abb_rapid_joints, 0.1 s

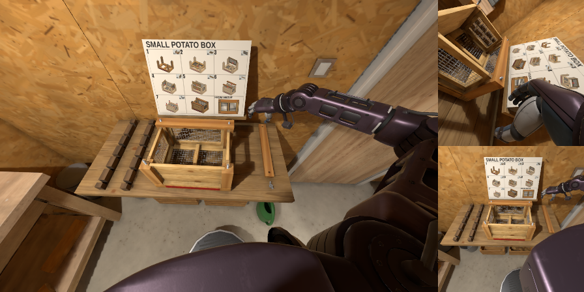R joints 82 71 -92 104 85 -36 -25, 525 -266 276, 29 -11 -95, 60 80 9, 52, tips 13 7 105, 17 72 105, 3 72 105, -10 72 103, -23 74 92. Torso joints 870. Base. Head -11 54. Camera 122 -19 701, 57 -11 -81, -20 -98 0
MoveAbsJ [82.4,71.4,-92.3,104.3,85.3,-36.4,-24.8], vmax, fine, tool0;
g_MoveTo 52.4;
Set_thumb [13.1,6.8,104.6];
Set_index [17.3,72.0,105.3];
Set_middle [3.4,71.6,105.2];
Set_ring [-10.4,71.9,102.5];
Set_little [-23.3,73.5,92.0];
Set_torso [869.7];
Set_base [0.0,0.0,0.0];
Set_head [-11.4,54.4];

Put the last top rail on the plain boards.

MoveAbsJ [82.5,71.2,-92.3,104.5,84.8,-36.5,-24.2], vmax, fine, tool0;
g_MoveTo 52.1;
Set_thumb [13.1,7.0,104.6];
Set_middle [3.4,72.3,105.2];
Set_ring [-10.4,72.1,102.5];
Set_little [-23.3,74.0,92.0];
Set_base [8.1,-43.0,1.9];
